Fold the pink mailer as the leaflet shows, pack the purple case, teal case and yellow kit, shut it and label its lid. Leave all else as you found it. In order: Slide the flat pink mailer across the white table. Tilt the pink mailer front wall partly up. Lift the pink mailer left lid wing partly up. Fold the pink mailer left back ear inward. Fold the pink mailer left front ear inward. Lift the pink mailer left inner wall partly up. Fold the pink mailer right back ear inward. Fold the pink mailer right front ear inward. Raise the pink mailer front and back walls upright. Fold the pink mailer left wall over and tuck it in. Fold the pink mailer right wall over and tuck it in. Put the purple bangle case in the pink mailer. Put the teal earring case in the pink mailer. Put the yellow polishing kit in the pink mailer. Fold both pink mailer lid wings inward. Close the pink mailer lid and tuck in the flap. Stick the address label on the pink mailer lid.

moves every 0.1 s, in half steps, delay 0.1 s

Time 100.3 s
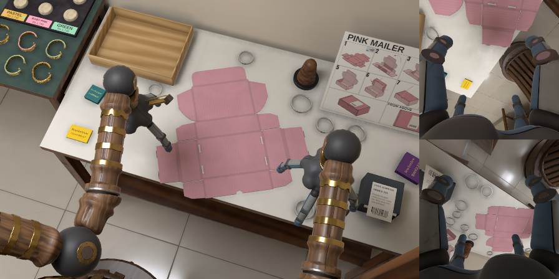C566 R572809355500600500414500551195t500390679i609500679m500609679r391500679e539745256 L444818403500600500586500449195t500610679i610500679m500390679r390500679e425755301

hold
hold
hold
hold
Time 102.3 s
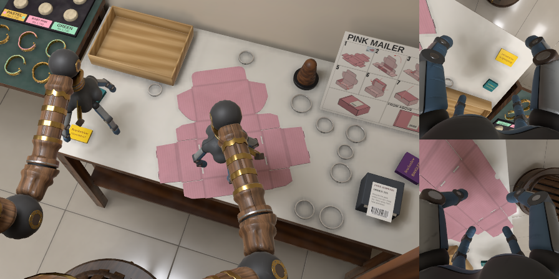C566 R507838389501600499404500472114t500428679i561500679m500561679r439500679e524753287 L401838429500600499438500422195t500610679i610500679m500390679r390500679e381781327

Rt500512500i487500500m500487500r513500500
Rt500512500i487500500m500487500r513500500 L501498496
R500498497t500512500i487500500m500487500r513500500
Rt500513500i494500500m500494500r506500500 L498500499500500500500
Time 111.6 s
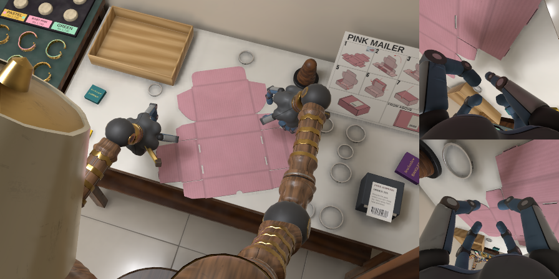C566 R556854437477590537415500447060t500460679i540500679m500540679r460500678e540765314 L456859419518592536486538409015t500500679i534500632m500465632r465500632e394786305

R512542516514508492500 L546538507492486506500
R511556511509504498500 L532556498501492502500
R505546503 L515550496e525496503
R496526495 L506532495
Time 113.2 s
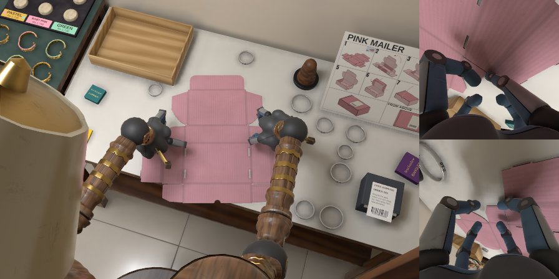C566 R546866422485590542412508453060t500460679i540500679m500540679r460500678e527779294 L455871417517594530478533408014t500499678i534500632m500465632r466500632e393786305

R460502450496500498500 L462502494500514500500t500504503
R460502450 L463502491500512500500
R460502450494500499500 L464500493500512500500t500505503
R462500451 L464502493499512498500
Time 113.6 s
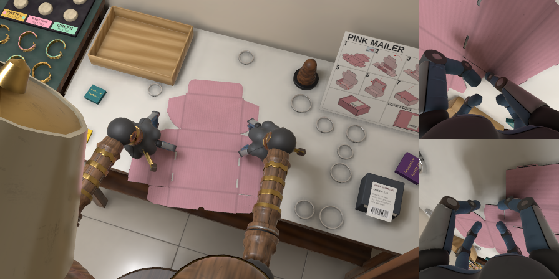C566 R537867411487591540412508452060t500460679i540500679m500540679r460500678e519783283 L448871416520594529469534411013t500499679i534500632m500465632r465500632e388787303

R463500456497500500500 L467502493499512498500t500507503
R465502459497500500500 L469502494500512500500t500506503
R467502462497500500500 L472502494500510500500
R472500464497500500500 L475502494498510501500
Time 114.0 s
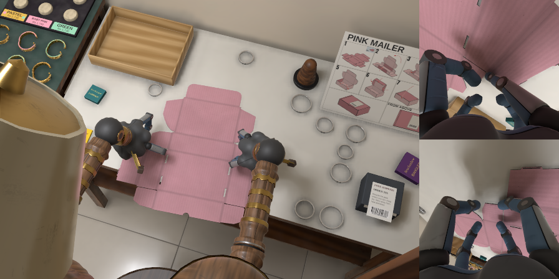C566 R529867401487592537412507452060t500460679i540500679m500540679r460500678e511785275 L441870414523594526461534415014t500499679i534500632m500465632r465500632e383787301

R475500469497500500500 L479502493498508501500t500506503
R481500476497500500500 L483504495500506500500t500507503
R489500489 L489504496
R499496498 L491498502
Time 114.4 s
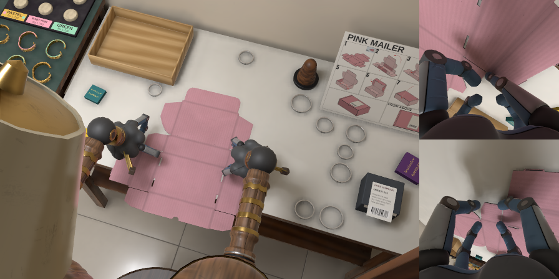C566 R525867396488593536412507452060t500460679i540500679m500540679r460500678e507786271 L438871414524594525457534416014t500499678i534500632m500465632r465500632e382787301

R513482507 L488484514
R515468506497500500500 L481468512498502497500t500505502
R483466491493500498500i499499500 L476454476489510486500t500499499
R445472472488498494500 L471452434484516477500t500495498e436496477
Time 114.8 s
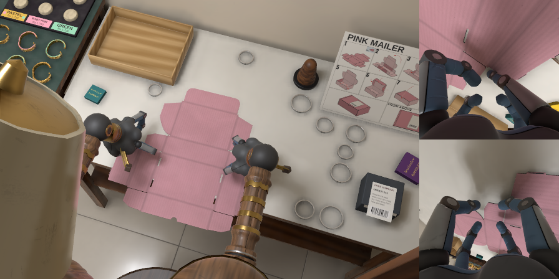C566 R525862397488594533412506452060t500460679i541501679m500540679r460500678e508786272 L435865413529593521455532417020t500505681i534500632m500465632r465500632e380787300

R419490459482500494500 L460468407485516474500t500495498e402490460
R411508455478500492500 L455486398490512475500
R414516458478500492500 L460494397497506477500
R419516462479500493500 L466496402502502480500
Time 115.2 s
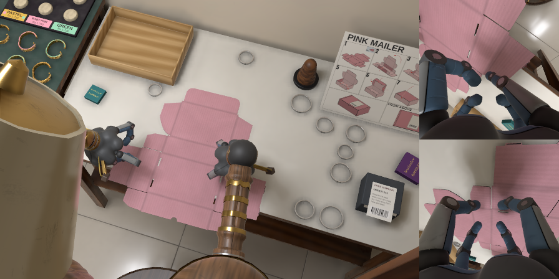C566 R510862388493598521413505451060t500460679i540500679m500540679r460500678e504787270 L428860395544589512454534418016t500501679i534500632m500465632r465500632e356782288

R423516461479500493500 L470498401508496484500
R425516460479500493500 L472500400514492489500
R429520462481500495500 L477502396519488492500
R438526467485498497500 L484504393523486494500
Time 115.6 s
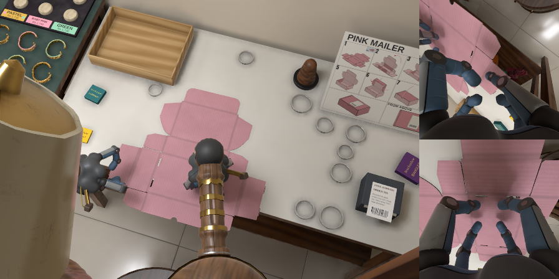C566 R493866379499600506413502451060t500460679i540500679m500540679r460500678e503786272 L421860375551583521460545420015t500501679i534500632m500465632r465500632e338771266

R464530480489498499500 L506512398528484496500
R488528491 L532522408526484497500
R502522499 L554530419523486500500
L568534431518488501500e571492429
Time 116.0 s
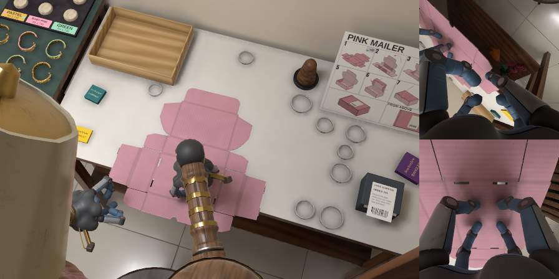C566 R486870376501600500413501450060t500460679i540500679m500540678r460500678e504786275 L426864352548575545471562427015t500501679i534500632m500465632r465500632e343763243

L577538449511492504500e581506451
R500522497m500500501r500500501 L580542470502494509500e599520470
L584544490493496511500e608530491
L585544504484500512500e604536515
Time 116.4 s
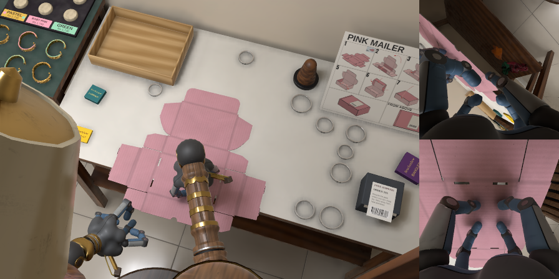C566 R486870376501600500413500450060t500460679i540500679m500540678r460500678e504786275 L443873345542576550472563428015t500501679i534500632m500465632r465500632e365767235

Rr499499502 L559530507486500511500e570528521
Ri501500501m500500502 L522510505e526512510
L502502499e500502503
Le497500502
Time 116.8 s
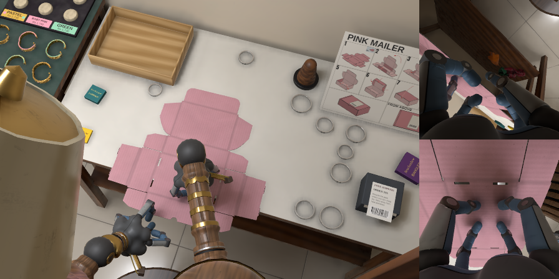C566 R486870376500600500413500450060t500460679i540500679m500540679r461501679e504786275 L450877346538581546469557424015t500501679i534500632m500465632r465500632e374770238

hold
Rm499501501
Rr498499501
L506498521500502500500
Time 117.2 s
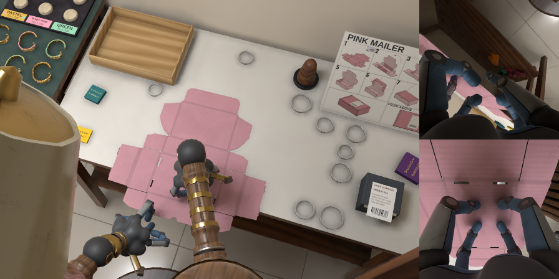C566 R486870376500600500413500450060t500460679i540500679m501540679r461500679e504786275 L450877346538581545469557424015t500501679i534500632m500465632r465500632e374770238

Rm498501501r497499501 L512496547
Ri500501501 L511486550499500496500
Rt500500501 L506472531498498491500
Rr497499502 L501462514499496486500
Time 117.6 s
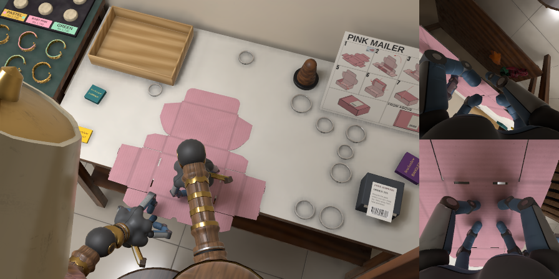C566 R486870376500600500413500450060t500460679i540500679m500540679r461500678e504786275 L452875354540580545470558424016t500501679i534500632m500465632r465500632e373773244

L500458510501492482500t500498499
L502458516501492482500t500495498
Rr496499502 L505458522501492482500t500493496
L507462528504494482500t500492496
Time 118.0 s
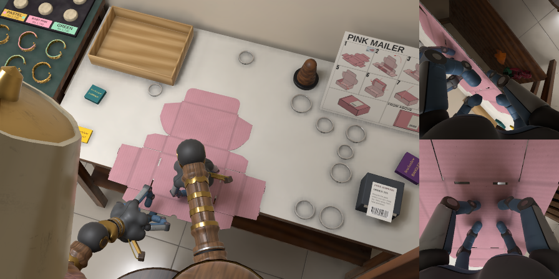C566 R486870376500600500413500450060t500461679i540500679m500540679r461500679e504786275 L453866356548574547483560422021t500506682i534500632m500465632r465500632e368772243

Rt500499500 L509468534506496485500t500493496
L510472538507498489500t500490494
L512478541508500491500t500489494
L509486531t500488493
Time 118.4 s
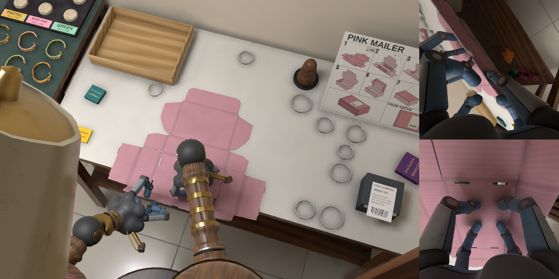C566 R486870376500600500413500450060t500460679i540500679m500540679r461500679e504786275 L454860363553568550489564424019t500504681i534500632m500465632r465500632e366773247

Lt500489494
hold
Rr496500502 L502498503
Ri501500501m499502502
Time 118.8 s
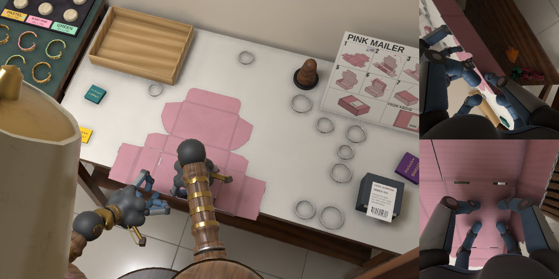C566 R486870376500600500413500451060t500460679i540500679m500539679r460500679e504786275 L455859365554567551490565425014t500499678i534500632m500465632r465500632e365774248

R501522494500500500500r495500502 L487502493498502507500
L466508476490504516500
L450492488488506527500t500496498
Rt500499501 L444464519494504538500t500499499
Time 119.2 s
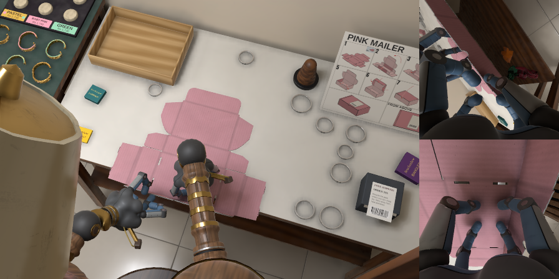C566 R486870376500600500413500450060t500460679i539500679m500539679r460499679e504786275 L447858363545577545478559422010t500496676i534500632m500465632r465500632e366773245

R500518497500502500500m499503501 L449458555498506540500t500499499
R502514499500504500500i502501501 L465472581500510533500
R502512499500504500500r495501501 L481490596500518523500t500503502
Rm499503501 L492504603501524514500t500505503
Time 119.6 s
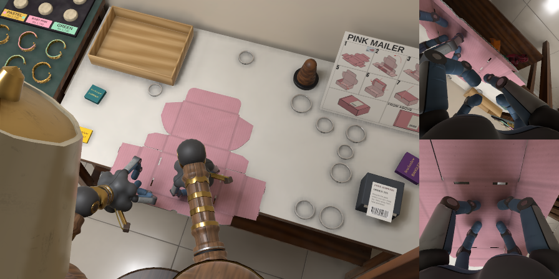C566 R486870376500600500412500452060t500460679i540500679m500540679r460500679e504786275 L440853378533584543461553425010t500495676i534500632m500465632r465500632e371778256

R502512499500502500500 L496512602499528508500
L495514601495532507500
R500510497 L495512601491536505500
L494510602490536503500
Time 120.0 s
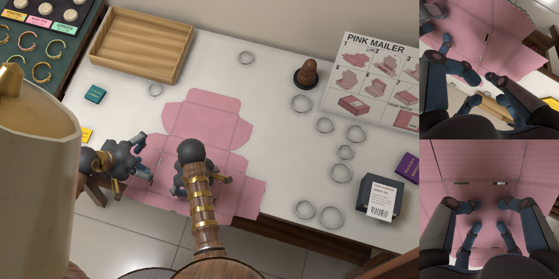C566 R486870376500600500412500452060t500461679i540500679m500540679r459500679e504786275 L439857403539587529439548437014t500500678i534500632m500465632r465500632e378785280

R500510497504502499500 L494510599491534502500
R499510496510502497500 L494508596492532499500
R498510494516500495500t500498500r498499501 L500508594496532495500
R499510493519500495500 L509510595503532490500
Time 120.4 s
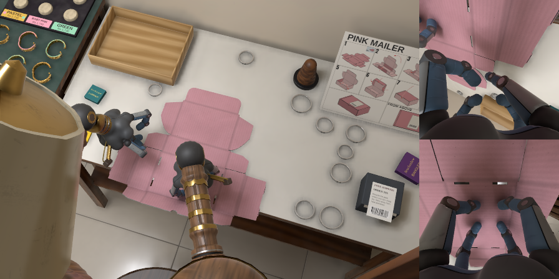C566 R486869376502600507412506452061t500459679i540500679m501540679r458500679e502786270 L440860424548587514426548452014t500500678i534500632m500465632r465500632e391786308

R499510493519500495500 L518512590509530485500
R501510494518500494500t500501500m497503502r500500501 L522510589515528483500
R499510496518502494500 L525510587520522484500
R499510496519502495500r501500500 L528510585525516483500
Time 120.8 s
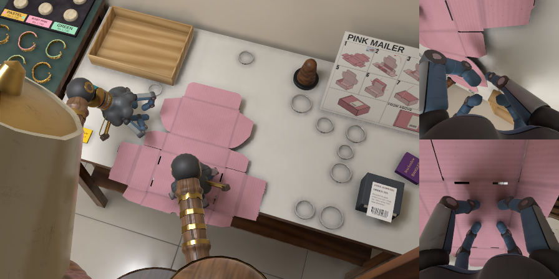C566 R486869375506598519412514454060t500459679i540499679m501540679r458500680e496787261 L445862444561578513426562474014t500500678i534500632m500465632r465500632e398780332

R502510496r501500500 L530528560521512488500
Rr501500500 L529550528512508496500
R503510500504500499500r502500500 L535544503504504499500
Ri502502502 L540520489
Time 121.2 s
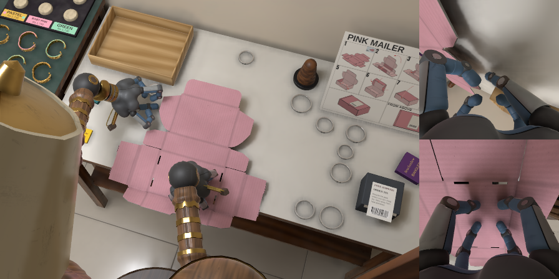C566 R486869375506597522413516454060t500460679i540499679m501539679r458500680e494786257 L452869450566574514428568483014t500500678i534500632m500465632r465500632e400774345

Rr502500500 L542504482
Ri502502501m496504501r503500499 L542500482
R502512503496502501500 L530482486501500502500
R501512504488502504500i503502501r502501499 L513462487
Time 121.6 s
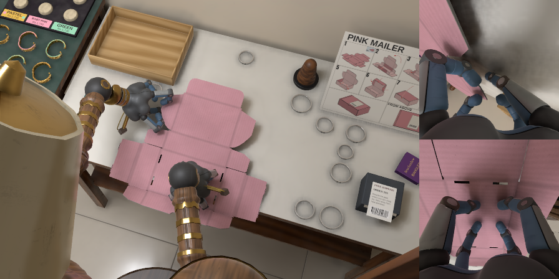C566 R486869375506598519412514454059t500460679i539499678m499539678r460499679e495787259 L460867447565574515428567483014t500500678i534500632m500465632r465500632e402776341

R502512506482500506500m499505502 L501456492503508500500
R504514505481500508500i503503502 L498462494506522498500
R504516505481500508500m499505502 L499466498508530497500
R502522503482498506500m499505502 L498468501509534495500
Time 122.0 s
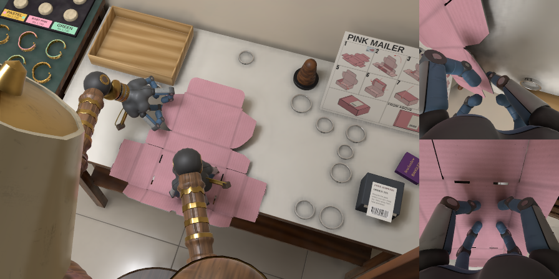C566 R486870376502600504412504453059t500461679i540501679m499540679r461501678e501786270 L460859446568573507427568499016t500502679i534500632m500465632r465500632e401776341

R500524500487498506500t500499500 L499468498509536495500
Rr499499501 L498466497509536495500
Ri502500501 L498468494508536497500
Rt500498501 L498466494508536497500t500496498
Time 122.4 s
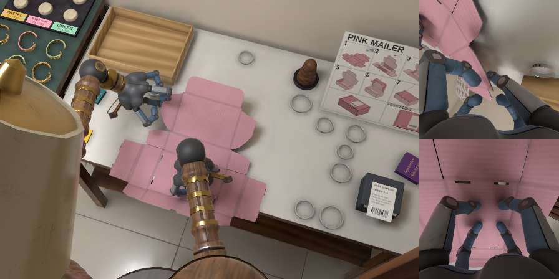C566 R486870377501600500412501452059t500461678i540501679m499540679r462501678e504786275 L459853445570571495431570520017t500503680i534500632m500465632r465500632e401772349

Rr498499502 L500468490509534495500
Rt500498501m499504503 L500470487509534493500t500495497
Ri502500502r497499502 L501472482511534491500t500494497
Rt500498501i502500502r497499502 L500468480512534493500
